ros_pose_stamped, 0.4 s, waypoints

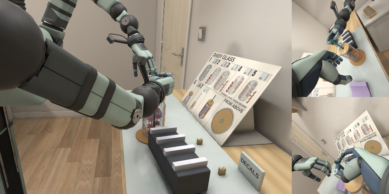R 472 -96 217, -17 99 4, 98 17 -7, 0, tips 15 30 90, 19 44 92, 5 38 53, -8 36 47. L 440 11 196, 0 0 -100, -50 87 0, 50, tips 13 -8 104, 18 -71 105, 3 -71 106, -11 -71 102. Base. Camera 342 -687 356, 16 93 -32, 99 -16 3
right_pose: {position: {x: 0.4720, y: -0.0955, z: 0.2165}, orientation: {x: -0.467, y: -0.513, z: -0.444, w: 0.567}}
right_gripper: {position: 0.0000}
right_thumb: {thumb_x: 0.0150, thumb_y: 0.0295, thumb_z: 0.0900}
right_index: {index_x: 0.0192, index_y: 0.0438, index_z: 0.0916}
right_middle: {middle_x: 0.0055, middle_y: 0.0377, middle_z: 0.0528}
right_ring: {ring_x: -0.0082, ring_y: 0.0357, ring_z: 0.0469}
left_pose: {position: {x: 0.4404, y: 0.0107, z: 0.1965}, orientation: {x: 0.258, y: -0.966, z: -0.002, w: 0.001}}
left_gripper: {position: 0.0501}
left_thumb: {thumb_x: 0.0128, thumb_y: -0.0082, thumb_z: 0.1043}
left_index: {index_x: 0.0177, index_y: -0.0706, index_z: 0.1054}
left_middle: {middle_x: 0.0032, middle_y: -0.0711, middle_z: 0.1056}
left_ring: {ring_x: -0.0108, ring_y: -0.0713, ring_z: 0.1020}
base: {forward: 0.0000, left: 0.0000, turn_left: 0.000}

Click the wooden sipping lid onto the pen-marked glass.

right_pose: {position: {x: 0.4722, y: -0.0949, z: 0.2139}, orientation: {x: -0.467, y: -0.513, z: -0.444, w: 0.567}}
right_thumb: {thumb_x: 0.0150, thumb_y: 0.0346, thumb_z: 0.0879}
right_index: {index_x: 0.0178, index_y: 0.0382, index_z: 0.0878}
right_middle: {middle_x: 0.0055, middle_y: 0.0377, middle_z: 0.0527}
right_ring: {ring_x: -0.0082, ring_y: 0.0353, ring_z: 0.0473}
left_pose: {position: {x: 0.4404, y: 0.0109, z: 0.1965}, orientation: {x: 0.258, y: -0.966, z: -0.002, w: 0.002}}
left_gripper: {position: 0.0502}
left_thumb: {thumb_x: 0.0127, thumb_y: -0.0081, thumb_z: 0.1043}
left_index: {index_x: 0.0178, index_y: -0.0710, index_z: 0.1054}
left_middle: {middle_x: 0.0032, middle_y: -0.0712, middle_z: 0.1048}
left_ring: {ring_x: -0.0108, ring_y: -0.0716, ring_z: 0.1020}
base: {forward: 0.0000, left: 0.0002, turn_left: 0.000}
